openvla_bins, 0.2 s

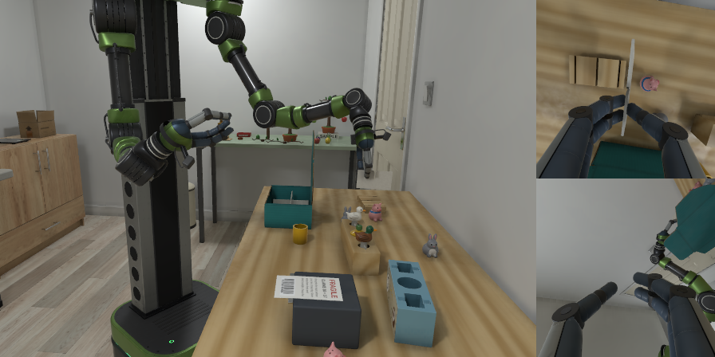R -103 -133 909, 91 -31 27, -9 49 87, 22, tips 0 -20 145, 12 19 147, -12 19 147. L 321 -17 1245, 13 95 27, -3 28 -96, 0, tips 0 8 144, 12 -6 146, -12 -6 146. Base. Camera 423, 1 -97 -24

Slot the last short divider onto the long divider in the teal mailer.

128 128 128 128 128 128 44 128 128 128 128 128 128 128 128 128 109 115 96 109 128 142 0 128 128 128 128 128 128 128 128 128 128 128 128
